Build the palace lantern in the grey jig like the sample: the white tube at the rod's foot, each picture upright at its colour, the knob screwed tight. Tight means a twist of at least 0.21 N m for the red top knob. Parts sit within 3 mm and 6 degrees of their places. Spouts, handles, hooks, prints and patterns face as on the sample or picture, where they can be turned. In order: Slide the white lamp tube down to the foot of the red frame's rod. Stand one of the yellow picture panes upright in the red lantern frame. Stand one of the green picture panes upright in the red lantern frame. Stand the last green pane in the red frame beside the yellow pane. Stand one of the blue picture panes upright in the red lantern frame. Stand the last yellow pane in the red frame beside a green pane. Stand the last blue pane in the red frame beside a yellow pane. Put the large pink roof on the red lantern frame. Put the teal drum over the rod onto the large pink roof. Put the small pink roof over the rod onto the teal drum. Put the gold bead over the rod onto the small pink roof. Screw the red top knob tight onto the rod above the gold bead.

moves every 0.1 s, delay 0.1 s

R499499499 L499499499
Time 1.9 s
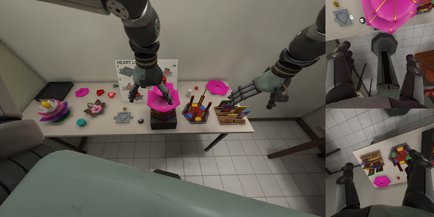C554 R592588323501600500403501523126t500425645i523574647m500574647r477574647e622501257 L489580323500600500598500478126t500576645i523426647m500426647r477426647e416496311 E513553

R499496499 L499497499
R499490499e499491502 L499490499e501491501
R499481499e499482502 L500481499e501482501
R499475498e499478502 L500475498e501478500
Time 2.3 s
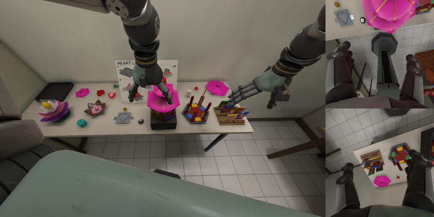C554 R592587323501600500403501523126t500425645i523574647m500574647r477574647e622502256 L489579323500600500598500478126t500576645i523426647m500426647r477426647e416497311 E513553

R499475498e498478501 L499475498e501479500
R499477499e498479502 L499477499e501479500
R500481500e499481503 L499481499e501481502
R500487500e501484504 L499488499e501484504
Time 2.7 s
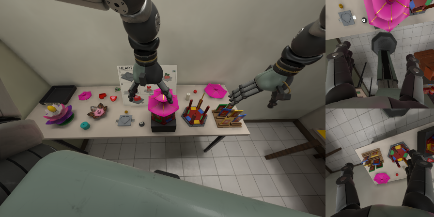C554 R592586323501600500403501523126t500425645i523574647m500574647r477574647e621502256 L489578323500600500598500478126t500576645i523426647m500426647r477426647e416496311 E513553

hold
hold
hold
hold
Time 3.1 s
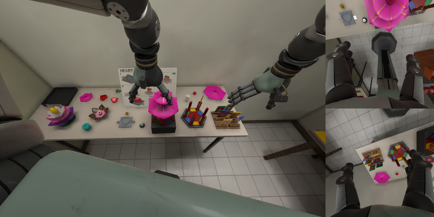C554 R592588323501600500403501523126t500425645i523574647m500574647r477574647e622501257 L489580323500600500598500478126t500576645i523426647m500426647r477426647e416496311 E513553

hold
R513494495502504500500t500502500i500498500m500498500r500498500 L491501505500496500500e495498496
R528489490504510499500t500506500i500494500m500494500r500494500e507495476 L482504513500491500500e489496491
R541486484505514500500t500509500i500491500m500491500r500491500e507491464 L475509519500486500500e485497489
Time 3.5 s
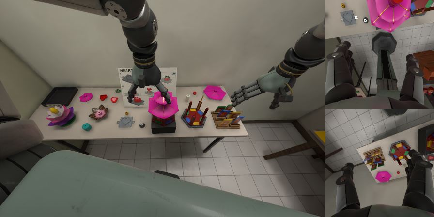C554 R596586322501600502404500527126t500426645i523572647m500572647r477573647e623502254 L486581325500600500598500482126t500576645i523426647m500426647r477426647e415495310 E513553

R548484479505517501500t500511500i500489500m500489500r500489500e509494457 L469514522501483500500e482504493
R554487473506520504500t500510500i500489500m500489500r500489500e511499448 L466517524501481500500e480512499
R553492469507522506500t500508500i500489500m500489500r500489500e513507444 L467518524500482500500e481516503
R547500466507522509500t500506499i500489499m500489499r500489499e517520444 L466519525500482500500e482517504
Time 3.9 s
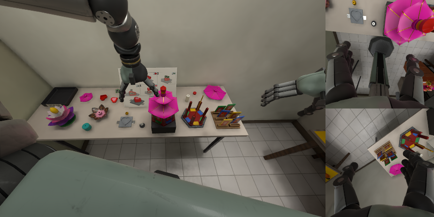C554 R618581313498599511415493552104t500437646i523560647m500560647r477560647e628499235 L473587335500600500600500508126t500576645i523426647m500426647r477426647e407497307 E513553

R536509467506520512500t500506499i500489499m500489499r500489499e517529449 L468518524501482500500
R522517473506516514500t500506500i500489500m500489500r500489500 L469518524501482501500
R510522480505513515500t500508499i500489500m500489500r500489500 L470519523500483501500
R498526489504510516500t500509499i500489500m500489500r500489500 L470519523500483500500
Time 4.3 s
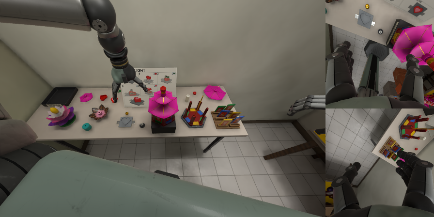C554 R631586301482596523436471571086t500444645i523547646m500547646r477547646e636514212 L459596346500600500594500535126t500576645i523426647m500426647r477426647e398505309 E513553

R486528497503506516500t500510500i500488500m500488500r500488500 L470520522501484500500
R473528506503502516500t500510500i500488500m500488500r500488500 L474518518501488500500
R464526512503499516500t500510500i500494500m500494500r500494500 L480515512
R456522517502496515500t500510500i500495500m500495500r500495500 L489508506
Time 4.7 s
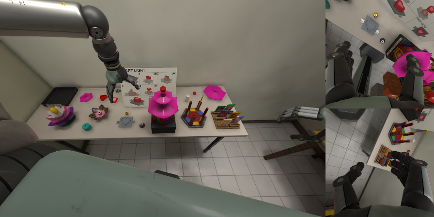C554 R623598302461587530451453573062t500454645i523533647m500533647r477533647e642534205 L448604355501600500585500553126t500576645i523426647m500426647r477426647e393512309 E513553

R450518522501493513500t500510500i500496500m500496500r500496500e511567534 L496503502
R446513524501490510500t500511500i500497500m500497500r500497500e506578547
R445506525500488508500t500504500i500497500m500498500r500498500e499559554
R444502522499487504500t500501500i500499500e496532556
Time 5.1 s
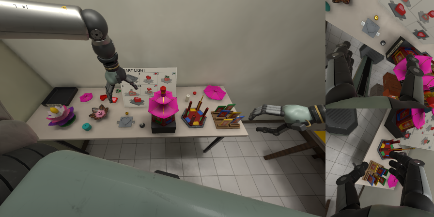C554 R601605312442578525452443567048t500464645i523530647m500530647r477530647e645558218 L446605356500600500585500553126t500576645i523426647m500426647r477426647e392513310 E513553

R445498519499486500500t500502500e494512554 L498499498500499500500
R450496515499486497500i500499500m500499500r500499500e494495552
R458495511499487494500t500514497i500493499m500493499r500493499e493484547
R466494508499487492500t500502500i500501500m500499500r500499500e491477543
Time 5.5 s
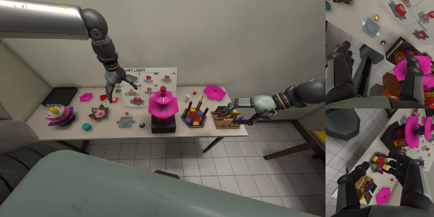C554 R579605319440579511438445557045t500466645i523529646m500529647r477529647e643565240 L446605356500600500584500554126t500576645i523426647m500426647r477426647e392513309 E513553

R476494506498489489500t500501500i500502500m500501500r500501500e490466540
R484494504498490485500t500497501e488459538
R495492503499492482500i500502500e486452531
R506490502499494480500e484446524
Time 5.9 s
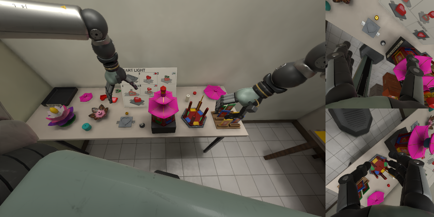C554 R570603322455589499421460546041t500470645i523529646m500528646r477528646e639551258 L446605356500600500584500554126t500576645i523426647m500426647r477426647e392513309 E513553

R518486502500497478500e482441516
R528483502501500477500e481441507
R533481501502502479500e481447501
R532481499502504482500e483456496
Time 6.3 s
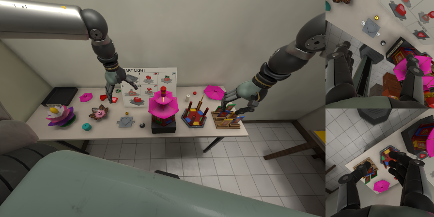C554 R580597323486599499411488544042t500469645i523529646m500529646r477529646e632526264 L446605356500600500584500554126t500576645i523426647m500426647r477426647e392513309 E513553

R522486499501503489500e488471497
R509493499500501495500
hold
hold
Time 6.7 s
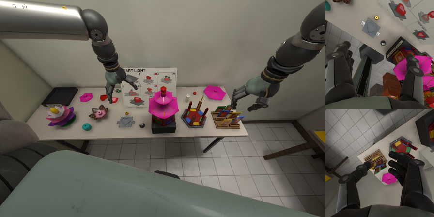C554 R588593324500600500412500547042t500469645i523529646m500529646r477529646e627513263 L446606356500600500584500554126t500576645i523426647m500426647r477426647e392513309 E513553

hold
hold
hold
R499499497 L500498497
hold
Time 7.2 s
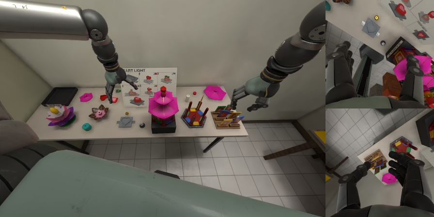C554 R588593323501600500412501547042t500469645i523529646m500529646r477529646e627513263 L446606356500600500584500554126t500576645i523426647m500426647r477426647e392513309 E513553

hold
L500499499
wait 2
B504494503
B510485509
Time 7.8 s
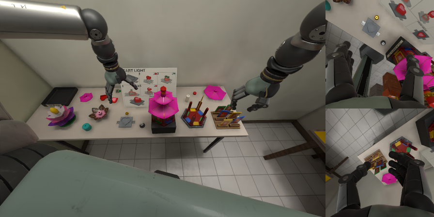C554 R587593323501600500412501547042t500469645i523529646m500529646r477529646e627513263 L446605356500600500584500554126t500576645i523426647m500426647r477426647e392513309 E513553

B517474516
R505502501500500501500 B523465521
R505502500 B529457525
B532453528
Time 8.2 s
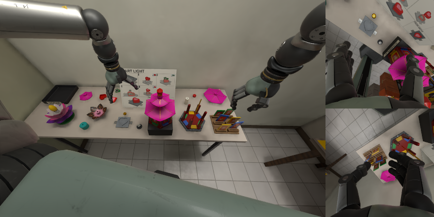C554 R588593324500600500412500547042t500469645i523529646m500529646r477529646e626514261 L447606356501600500584500554126t500576645i523426647m500426647r477426647e392513310 E513553

B535449531
B535449531
B535450531
B533453529
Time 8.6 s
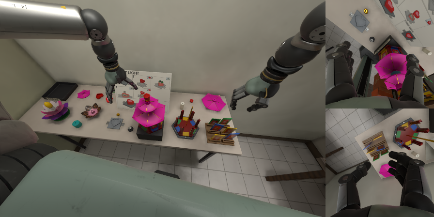C554 R587593323500600500412500547042t500469645i523529646m500529646r477529646e624514260 L446605356500600500584500554126t500576645i523426647m500426647r477426647e390513309 E513553

B528459525
B523465521
B517474515
B511484509
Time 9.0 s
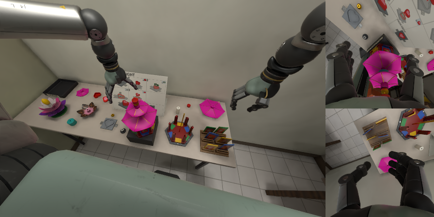C554 R587593323500600500412500547042t500469645i523529646m500529646r477529646e624514260 L446605355500600500584500554126t500576645i523426647m500426647r477426647e390513308 E513553

hold
hold
hold
hold
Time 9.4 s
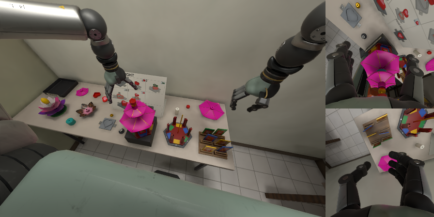C554 R587593323500600500412500547042t500469645i523529646m500529646r477529646e627514262 L446605355500600500584500554126t500576645i523426647m500426647r477426647e392513309 E513553

hold
hold
hold
hold
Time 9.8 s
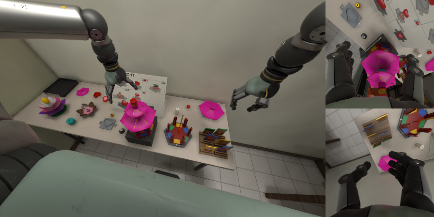C554 R587593323500600500412500547042t500469645i523529646m500529646r477529646e627514262 L446605356500600500584500554126t500576645i523426647m500426647r477426647e392513309 E513553

hold
R492503504502501500500e494496506
R485509510503503499500e488491511
R477515516504504498500e481487518
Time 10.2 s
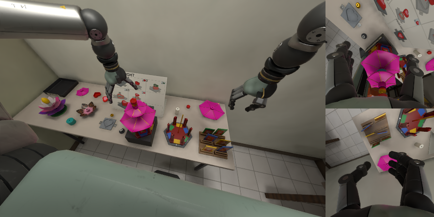C554 R585594325500600502412500548042t500469645i523529646m500529646r477529646e626513263 L446605356500600500584500554126t500576645i523426647m500426647r477426647e392513309 E513553

R471521521506505498500e479494525
R468525523507506498500e479503530
R467528523508507498500e477509534
R467528523508506497500
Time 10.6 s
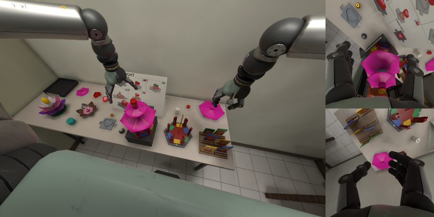C554 R573604335505599510416499555042t500469645i523529646m500529646r477529646e618510273 L446605356500600500584500554126t500576645i523426647m500426647r477426647e392513309 E513553

R468527523507506497500
R467527523507506497500
R467528523508506497500
R468528523508506497500
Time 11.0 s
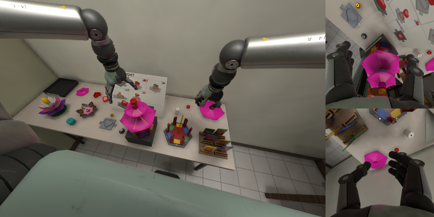C554 R558617346511597519422497562042t500469645i523529646m500529646r477529646e605516289 L446605355500600500584500554126t500576645i523426647m500426647r477426647e392513309 E513553

R468529523507506497500
R468529523507506496500
R469529523507506496500
R468530523507506496500
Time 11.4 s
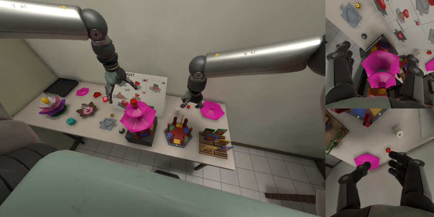C554 R544630357519594528428494569042t500469645i523529646m500529646r477529646e587525302 L446605355500600500584500554126t500576645i523426647m500426647r477426647e392513309 E513553

R470529522506506496500
R475525519505505497500
R481520515
R487514509502501500500e477512503
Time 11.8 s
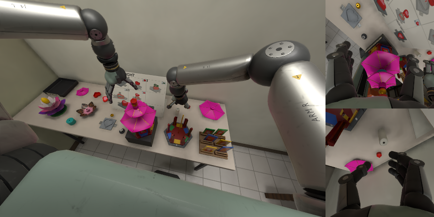C554 R532642367527591533433493574042t500469645i523529646m500529646r477529646e567537309 L447606355500600500584500554126t500576645i523426647m500426647r477426647e393513309 E513553

R494508504e484507502
R498503501e493505501
R499501500e497505501
hold
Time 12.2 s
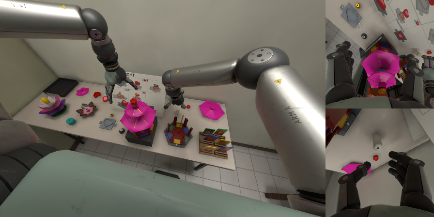C554 R529646369527590534434492575042t500469645i523529646m500529646r477529646e561541310 L447605355500600500584500554126t500576645i523426647m500426647r477426647e393513309 E513553

hold
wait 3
R501499499
R503499499
hold
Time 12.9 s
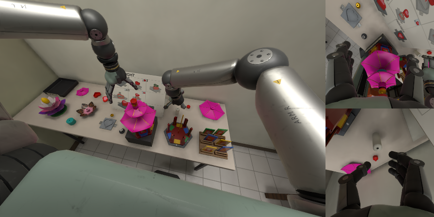C554 R529646370527590534434492575042t500469645i523529646m500529646r477529646e561541310 L447605355500600500584500554126t500576645i523426647m500426647r477426647e393513309 E513553

hold
hold
R501507499
R501515499e498518502
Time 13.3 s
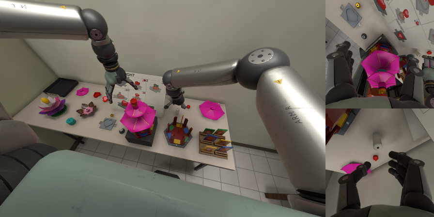C554 R530646370527590534434492575042t500469645i523529646m500529646r477529646e561541310 L447605355500600500584500554126t500576645i523426647m500426647r477426647e393513309 E513553

R501521498500499499500e499525502
R501521499e498523501
R501520498
R501517498
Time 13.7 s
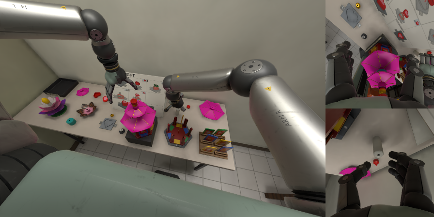C554 R530654370527590534433493574042t500469645i523529646m500529646r477529646e561550311 L447606355500600500584500554126t500576645i523426647m500426647r477426647e393513309 E513553

R500513499
R500517498t500500501i500499500m500499500r500499500
R500518498t500502501i500495500m500495500r500495500
R500518498t500504502i500492500m500492500r500492500
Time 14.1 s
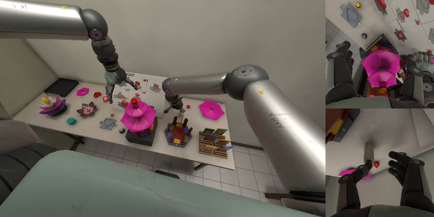C554 R530658371529590534433494574037t500474642i523529646m500529646r477529646e559553312 L447605356501600500584499554126t500576645i523426647m500426647r477426647e393513310 E513553

R500517499500500503500t500505503i500489500m500489500r500489500
Rt500495504i500499500m500499500r500499500
Rt500503502i500494499m500494499r500494499
Rt500511497i500489496m500489496r500489496
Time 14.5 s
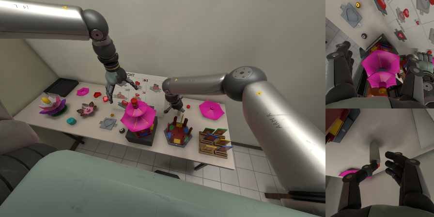C554 R530658371529590533433494574014t500488639i523521646m500520646r477520646e559554312 L447606356500600500584500554126t500576645i523426647m500426647r477426647e393513311 E513553

R500513497t500516494i500483494m500483494r500483494
Rt500511497i500486495m500486495r500486495
Rt500502503i500494499m500489498r500494499
Rt500496505i500501502m500491498r500501502
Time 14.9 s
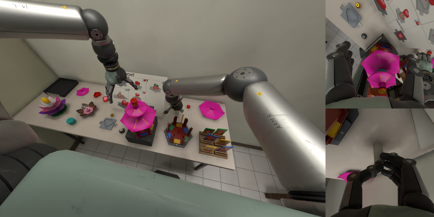C554 R530660371528590534433492574000t500500633i523508642m500517645r477507642e560554312 L447605356500600500584500554126t500576645i523426647m500426647r477426647e393513310 E513553

Rt500491507i500506503m500493499r500506503
Rt500487508i500507503m500495499r500507503 Li500495498r500495498
Rt500485509i500508503m500497500r500508503 Li500487494r500487494
Ri500505502r500505502 Li500477487r500477487
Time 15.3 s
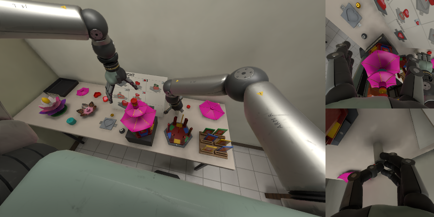C554 R530660371527590535433492574000t500500635i523510644m500518646r477510644e560554312 L447605356500600500584500554126t500576645i523425646m500426647r477425646e393513310 E513553

hold
Li500484489r500484489
Li500490492r500490492
Li500494495r500494495
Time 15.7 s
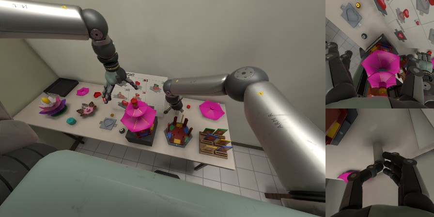C554 R530660371527590535433492574000t500499635i523515646m500517646r477514646e560554312 L447605356500600500584500554126t500576645i523403634m500426647r477403634e393513310 E513553

hold
R502508497 Lt500498500m500502500
R502499497 Lt500495500m500505500
R502487496 Lt500492500m500508500
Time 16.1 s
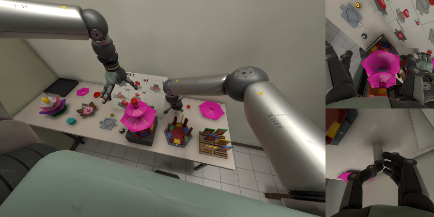C554 R529659371527590534433492574000t500499636i523515646m500517646r477514646e560554312 L447605356500600500584500554126t500575645i523398629m500427647r477398629e393513310 E513553

R502471493500497500500m500499500 Lt500490500m500510500
R501456488500494500500t500490504i500502501m500501501r500502501 Lt500489500m500511500
R500452481500492500500 Lt500491500m500511500
R500470485 Lt500493500m500511500
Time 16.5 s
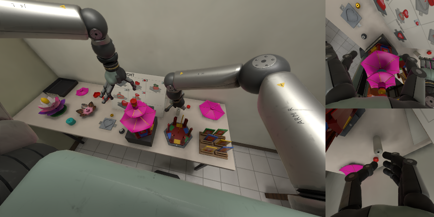C554 R529645366525590535429492570013t500485644i523516646m500516646r477515646e565545310 L447605355500600500584500554106t500563645i523397629m500439647r477397629e393513308 E513553

R501491494t500498501 Lt500494500m500511500
Lt500494500m500511500
Lt500493499m500511500
Lt500492499m500510500
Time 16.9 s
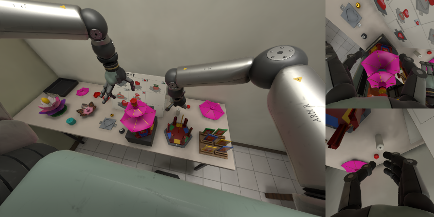C554 R529641364524590536427492568017t500482645i523517647m500516647r477516647e569540310 L447605355500600500584500554087t500557646i523397629m500452647r477397629e393513309 E513553

Lt500492499m500505500
Lt500492500m500504500
Lt500491500
Lt500498500
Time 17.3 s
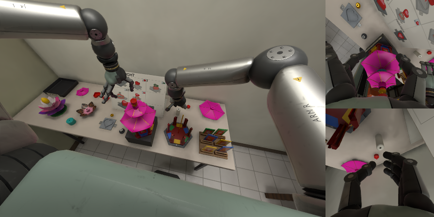C554 R529641364524590536427492568017t500482645i523517647m500516647r477516647e569540310 L447605355500600500584500554071t500548645i523397629m500459647r477397629e393513309 E513553

Lt500494500i500502501m500515498r500502501
Lt500502500i500500499m500501500r500500499
Lt500498500i500499499r500499499
R501501500500501500500t500497500i500503500m500503500r500503500 L497500500500499500500t500496500
